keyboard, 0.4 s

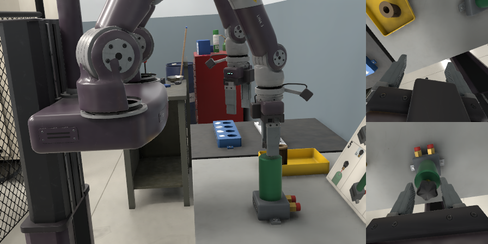R 201 316 949, 1 100 0, 0 0 -100, 53. L 155 258 1171, 0 100 0, -59 0 -81, 82. Base. Camera 496, -1 24 97, 100 6 0

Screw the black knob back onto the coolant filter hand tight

R> e1 x27
